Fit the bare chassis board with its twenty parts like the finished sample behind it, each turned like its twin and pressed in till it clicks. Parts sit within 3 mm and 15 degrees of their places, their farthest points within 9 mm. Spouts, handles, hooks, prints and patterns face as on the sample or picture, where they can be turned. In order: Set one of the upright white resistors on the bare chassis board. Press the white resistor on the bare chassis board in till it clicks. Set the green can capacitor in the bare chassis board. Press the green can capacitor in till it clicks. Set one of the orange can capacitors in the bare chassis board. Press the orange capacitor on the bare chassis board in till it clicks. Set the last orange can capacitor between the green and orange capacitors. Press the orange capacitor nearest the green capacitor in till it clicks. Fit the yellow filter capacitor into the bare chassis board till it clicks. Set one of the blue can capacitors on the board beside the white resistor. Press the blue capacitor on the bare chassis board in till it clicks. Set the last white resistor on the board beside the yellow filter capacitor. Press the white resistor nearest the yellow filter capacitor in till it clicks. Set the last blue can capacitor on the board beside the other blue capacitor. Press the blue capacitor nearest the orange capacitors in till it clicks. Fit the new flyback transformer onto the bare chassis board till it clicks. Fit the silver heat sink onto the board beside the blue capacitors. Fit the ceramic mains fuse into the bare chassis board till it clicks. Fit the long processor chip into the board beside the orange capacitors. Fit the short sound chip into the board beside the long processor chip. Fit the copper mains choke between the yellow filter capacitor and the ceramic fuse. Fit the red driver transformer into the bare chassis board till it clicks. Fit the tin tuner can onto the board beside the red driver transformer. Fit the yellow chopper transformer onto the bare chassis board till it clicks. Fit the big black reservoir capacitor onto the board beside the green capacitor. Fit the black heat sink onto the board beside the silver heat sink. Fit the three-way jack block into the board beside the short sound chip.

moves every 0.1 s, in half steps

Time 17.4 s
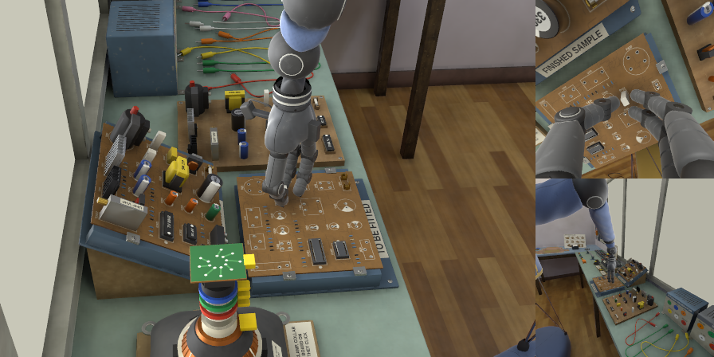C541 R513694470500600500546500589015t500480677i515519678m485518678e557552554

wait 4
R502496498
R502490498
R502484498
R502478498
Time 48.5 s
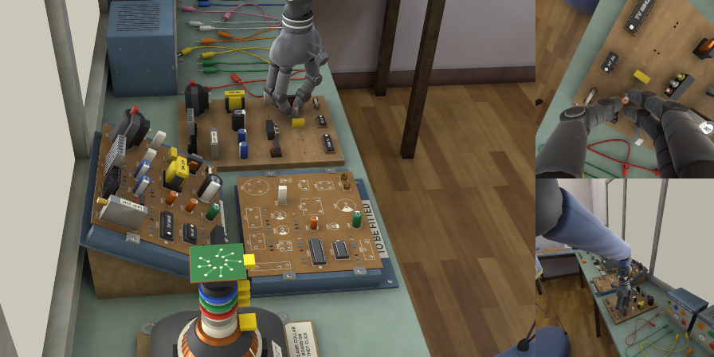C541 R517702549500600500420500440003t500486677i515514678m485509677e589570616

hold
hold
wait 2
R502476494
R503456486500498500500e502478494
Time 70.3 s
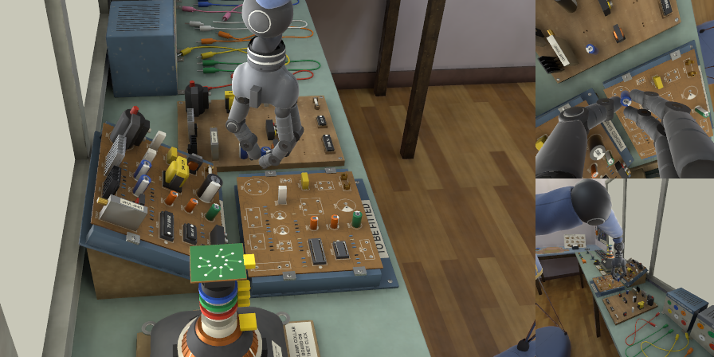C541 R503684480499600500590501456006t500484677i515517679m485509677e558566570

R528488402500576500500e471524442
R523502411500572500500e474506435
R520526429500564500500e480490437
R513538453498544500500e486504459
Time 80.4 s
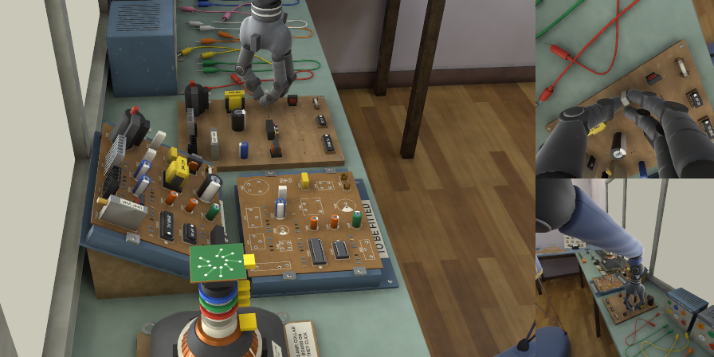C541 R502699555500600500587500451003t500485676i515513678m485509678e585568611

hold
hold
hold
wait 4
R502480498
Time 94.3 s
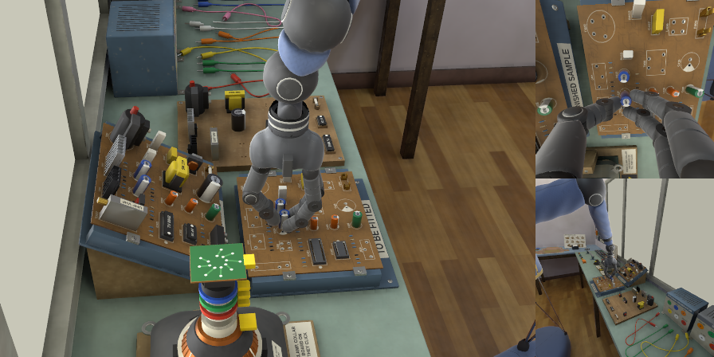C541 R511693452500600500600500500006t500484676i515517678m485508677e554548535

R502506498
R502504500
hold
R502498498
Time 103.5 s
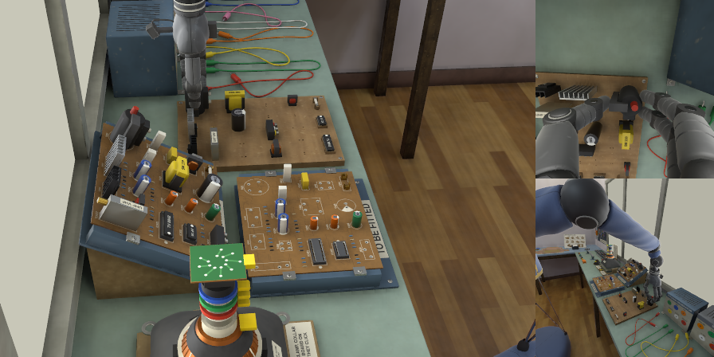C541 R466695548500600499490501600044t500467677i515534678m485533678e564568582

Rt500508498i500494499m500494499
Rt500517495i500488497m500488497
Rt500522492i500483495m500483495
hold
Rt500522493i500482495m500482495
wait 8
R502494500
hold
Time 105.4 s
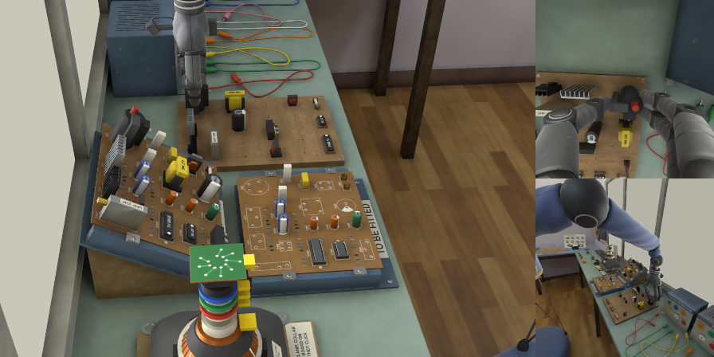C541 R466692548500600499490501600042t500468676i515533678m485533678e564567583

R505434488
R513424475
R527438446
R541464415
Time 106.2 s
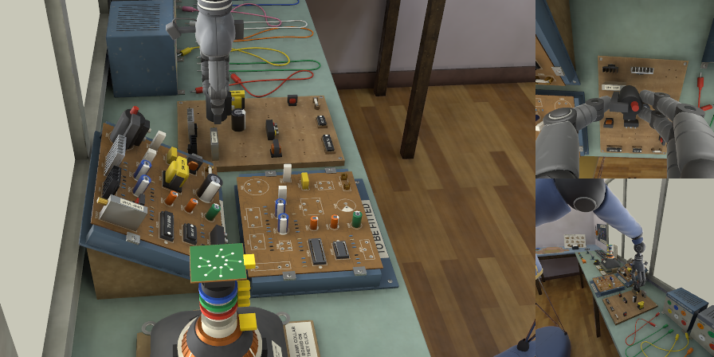C541 R481680517499600501489499599042t500468676i515533678m485533678e565557579

R550502397e482502467
R550504397498498498500e480502461
R550504397
R548504399
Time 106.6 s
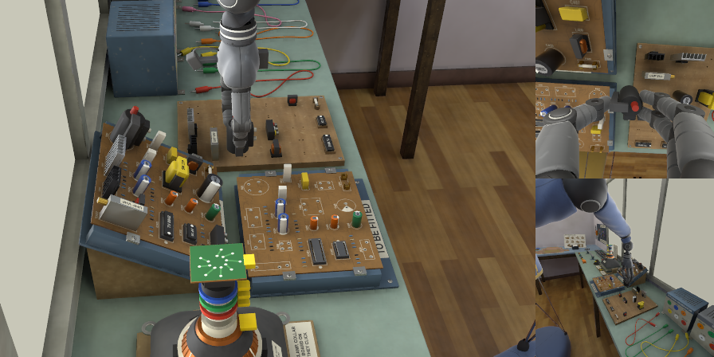C541 R492681495500600500488500599042t500468676i515533678m485533678e562556572

R545506411
R538508424
R525516448
R514518469
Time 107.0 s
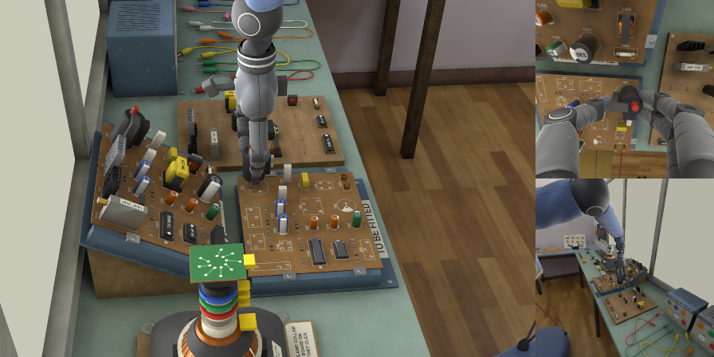C541 R499685480500600500488500599042t500468676i515533678m485533678e558559564

R507512488
R504502496
R504496498
hold
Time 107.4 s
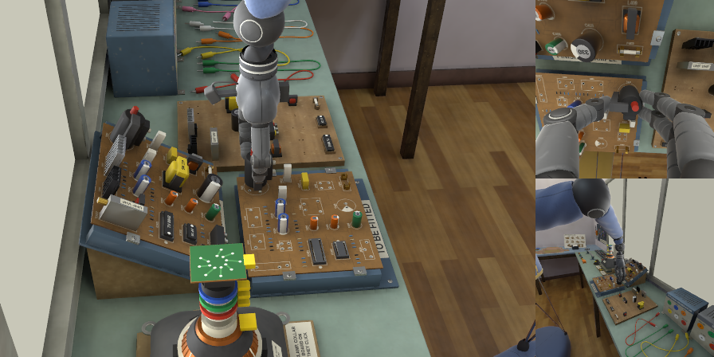C541 R499686480500600500488500599042t500468676i515533678m485533678e557560564

hold
R502500496
R502504496
R502504496
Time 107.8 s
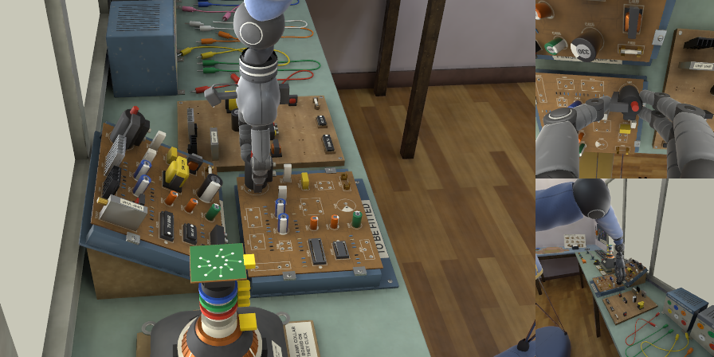C541 R499687479500600500488501599042t500468676i515533678m485533678e557561563

R504504498
R504504498
R502502498
hold
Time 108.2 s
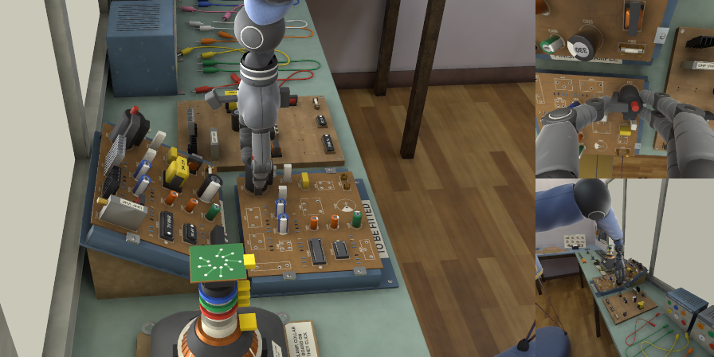C541 R500689479500600499488501599042t500468676i515533678m485533678e557562563

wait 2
Rt500527490i500478493m500477493
R500496498t500528490i500477493m500476493
R500502498i500476493
R502510498
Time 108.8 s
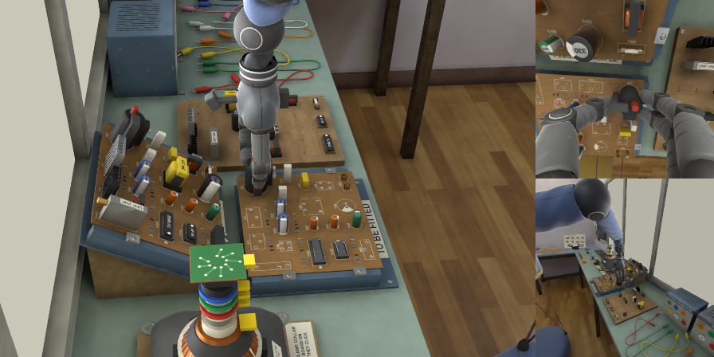C541 R499689479500600499488501599041t500468676i515532678m485532678e557562563

R502512498
R502516498
R502520498
R502524498t500529489i500478494m500477494
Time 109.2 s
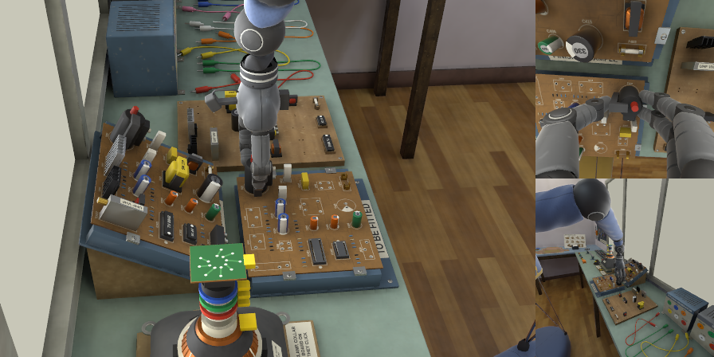C541 R499689479500600500489500599041t500468676i515532677m485532677e556562563

R502526498
R502526498
hold
R500526500
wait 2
R500514498t500515496i500488498m500488498
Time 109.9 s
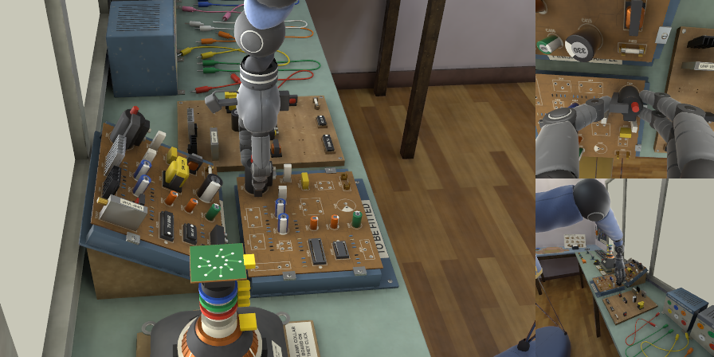C541 R500690479500600500488500599041t500469676i515533677m485533677e556563562

R500502498t500500501i500499500m500499500
R502500498t500499500i500501500m500501500
Rt500498500i500502500m500502500
R502500498t500497499i500503500m500503500
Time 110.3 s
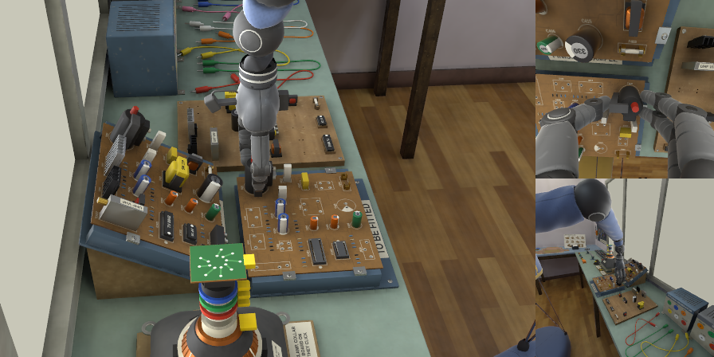C541 R499690479500600500489500599046t500466676i515535678m485535678e556563563

Rt500497500i500503500m500503500
R502492498
R502484498t500498500
R502476498t500497500
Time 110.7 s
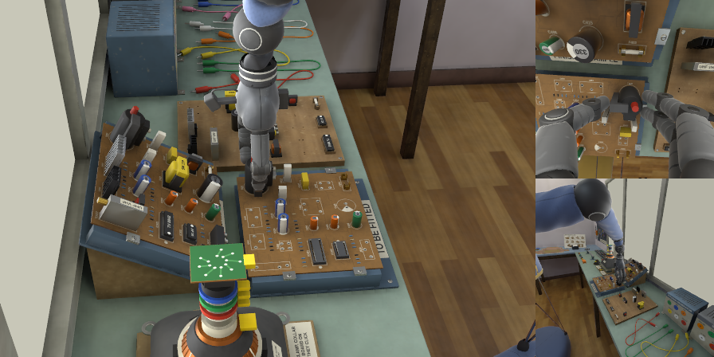C541 R499689479500600500488501599052t500463676i515537678m485538678e556562563

R502472498i500501500e504482496
R502468500
R502464498
R502460498t500499501
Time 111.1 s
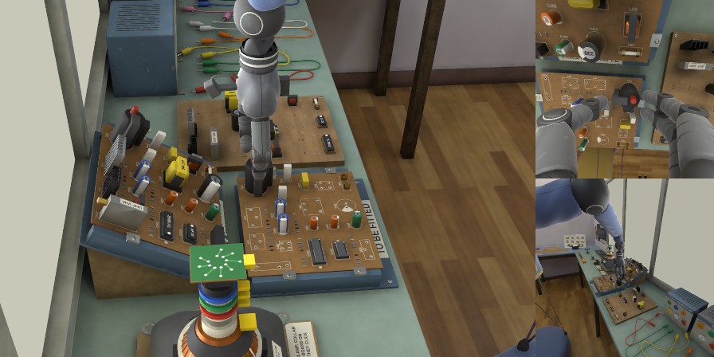C541 R499682479500600499488501599054t500461676i515538678m485538678e558557563

R502460498
R502476498
hold
R500498498
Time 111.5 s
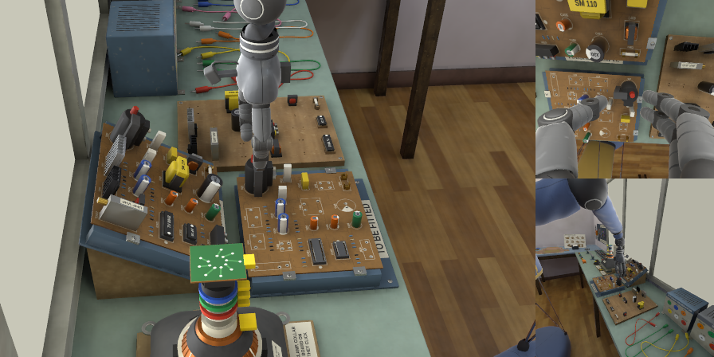C541 R500677479500600500488500599055t500460677i515538678m485538678e559554563

hold
hold
hold
R493500512500504500500t500509500i500492501m500492501
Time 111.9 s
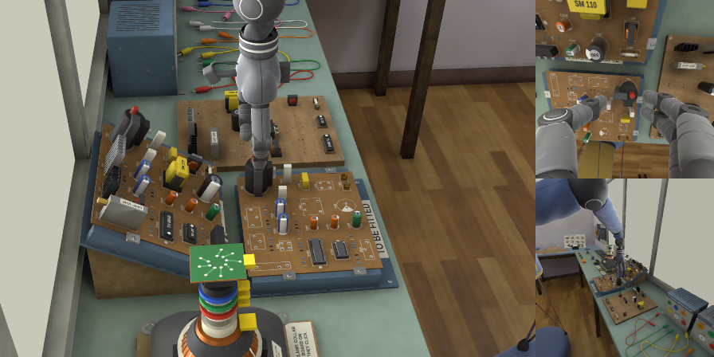C541 R499677479500600500489500599055t500460677i515538678m485538678e559554563

R480504531500512500500t500513500i500489501m500489501
R467508550500534500500t500513500i500488500m500488500
R458512563502558500500t500504500i500497500m500497500
R452514571502574500500t500508497i500493498m500493498
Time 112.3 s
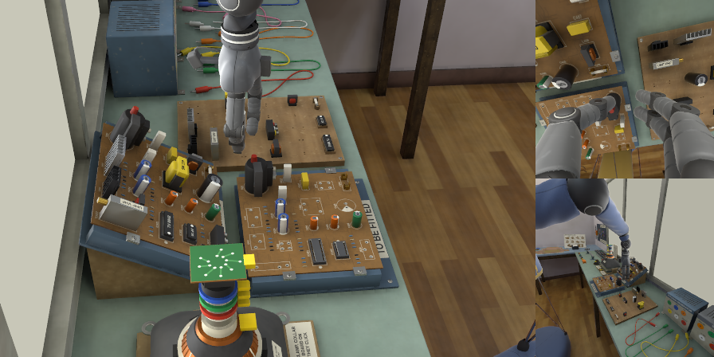C541 R491679492501600500521500598031t500473677i515527678m485527678e560558568

R448512575500580502500t500504500i500496500m500496500
R448512577502582502500i500495500m500495500e503526524
R448514577502582502500t500501500i500499500m500499500e500508506
R446510575502582502500t500513495i500490497m500490497e501516510
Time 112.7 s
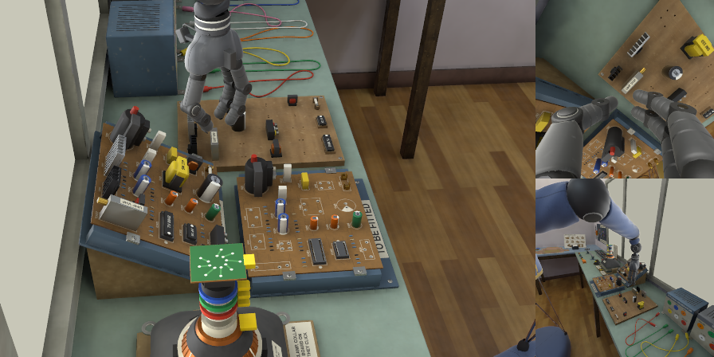C541 R478683509500600500575500566021t500478676i515522678m485522678e560563573

R448510577502582502500t500501500i500498500m500499500e497536514
R450516575502576500500t500504499i500496499m500496499e495544510
R456518565500568502500t500494503i500503502m500503502e492542506
R469518546502544502500
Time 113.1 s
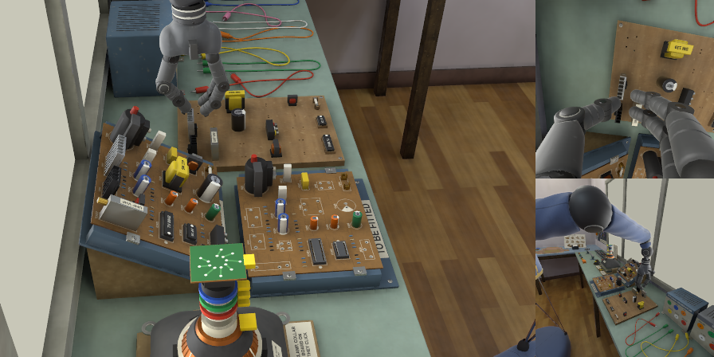C541 R468687525500600499599500517016t500481676i515519678m485519678e560571577

R482518527502520502500
R493510510t500498500i500501500m500501500
hold
R502498498
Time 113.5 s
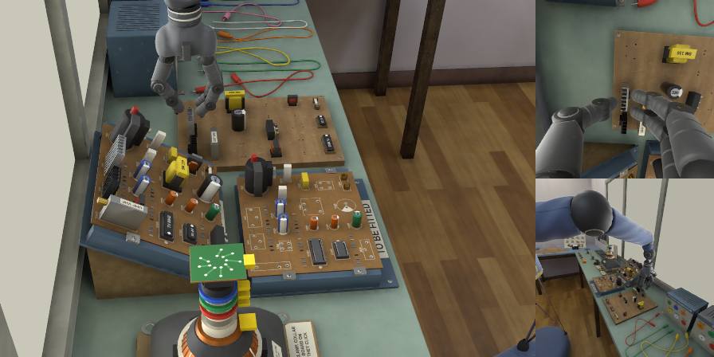C541 R466689528500600500599500512020t500478676i515521678m485521678e560573577

hold
R502500496
R502506496
R502514496
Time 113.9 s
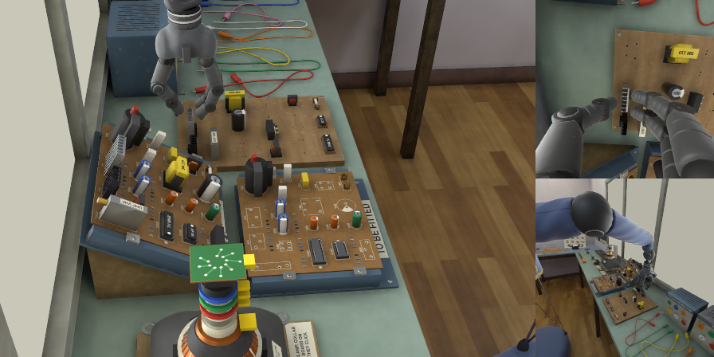C541 R466691527500600500599500512020t500478676i515521678m485521678e559574577

R502518498
R502520498
R502516498
R502510498
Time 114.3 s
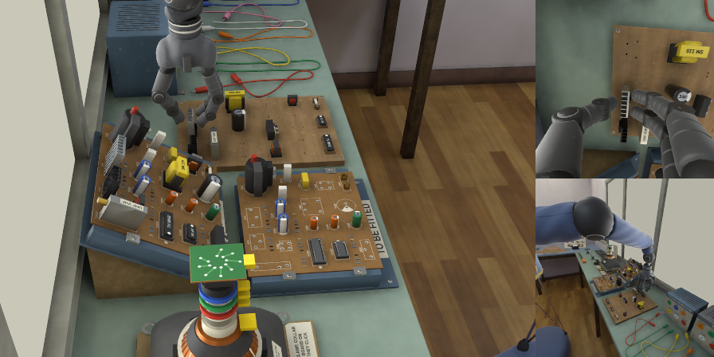C541 R466695527500600500599500512020t500478676i515521678m485521678e559577577

hold
hold
hold
Rt500505500i500495500m500495500
hold
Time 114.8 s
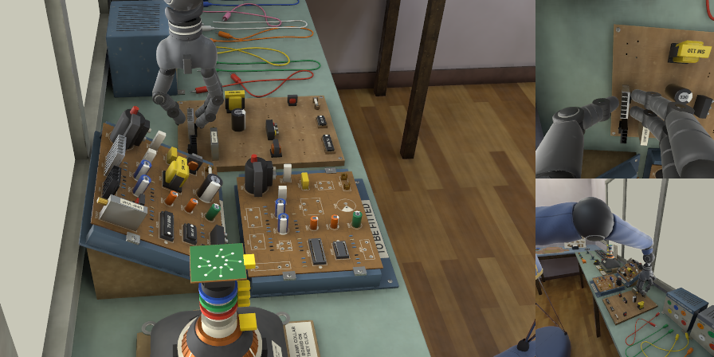C541 R466695527500600500599500512016t500480676i515518678m485518678e559577577

Rt500505500i500495500m500495500
Rt500505500i500495500m500495500
Rt500502500i500495500m500495500
Rt500502499i500498499m500498499
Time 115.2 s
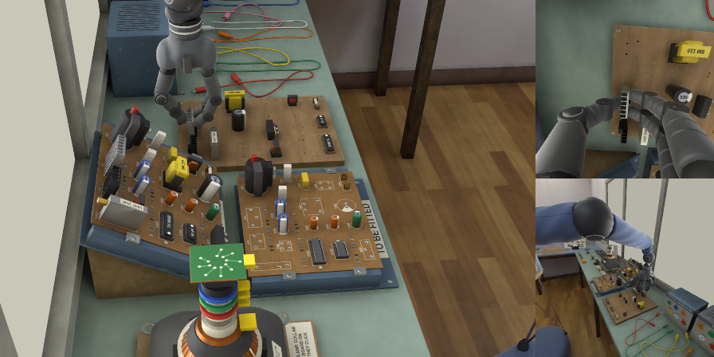C541 R466695527500600500599500512009t500483677i515515679m485515679e559577577

Rt500507497i500495498m500495498
Rt500512495i500493496m500493496
Ri500492496m500492496
Rt500512495i500491496m500491496
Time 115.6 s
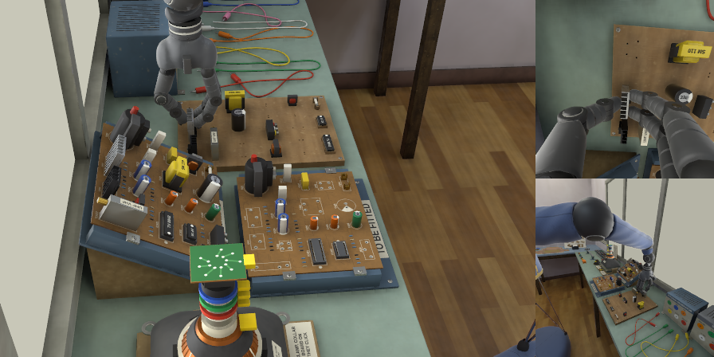C541 R466696527500600500599500512008t500484676i515515678m485514678e559577577

Ri500491497m500491497
hold
hold
hold
R502478498
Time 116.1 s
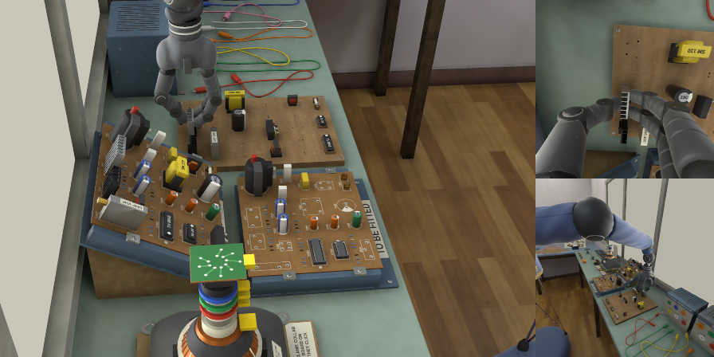C541 R466696527500600500599500512008t500484676i515515678m485515678e559577577

R502456496
R505434488e503452486
R514424473e505436480
R529434442e501452478
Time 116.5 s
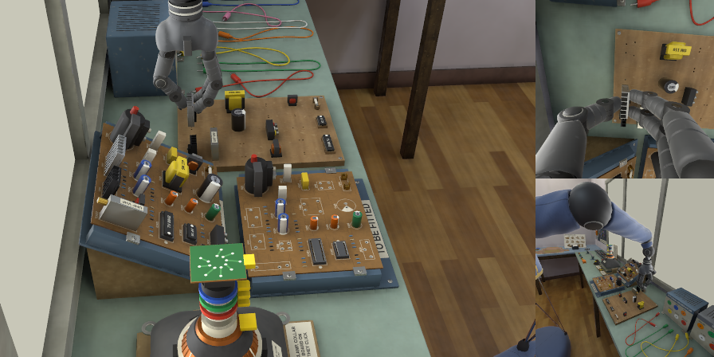C541 R466685526499600500599501512008t500484676i515515678m485515678e560567575

R543458413e495478476
R548480399e490488471
R548490395e489474457
R550492393e487474453
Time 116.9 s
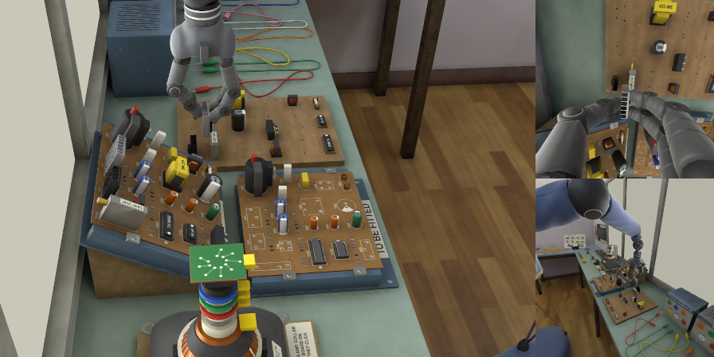C541 R477678504499600500599501512007t500484676i515515678m485515678e560560569

R554492393e485490457
R552494395e484500459
R552496395e481504453
R550494395e481504451
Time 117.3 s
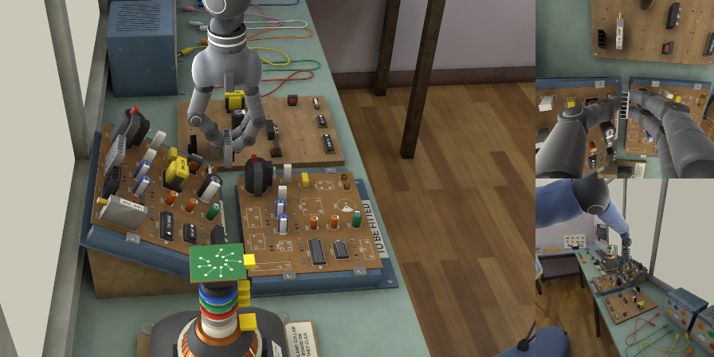C541 R488677481499600500599501512007t500484676i515515678m485515678e557557559

R548500399e481510449
R541518415e479522453
R532540438e480534465
R516544465e485532479
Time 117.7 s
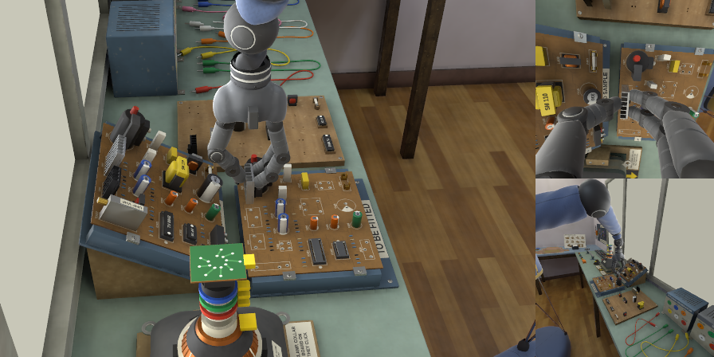C541 R497681463500600501599500512007t500484676i515515678m485515678e553560550

R507538486e487534491
R504520496e494522500
hold
hold
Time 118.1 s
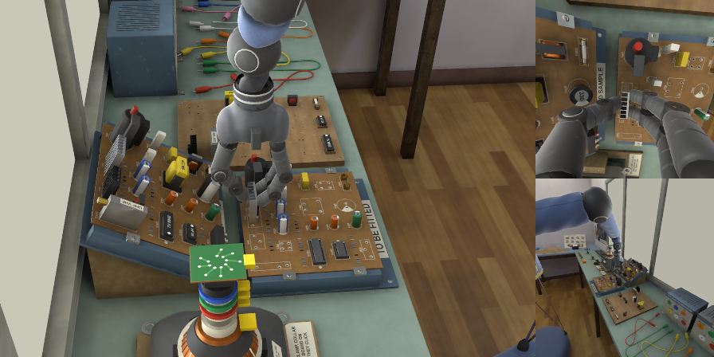C541 R498687461500600500599500512007t500484676i515515678m485515678e551564548

hold
R502500498
R502504500
R502506500
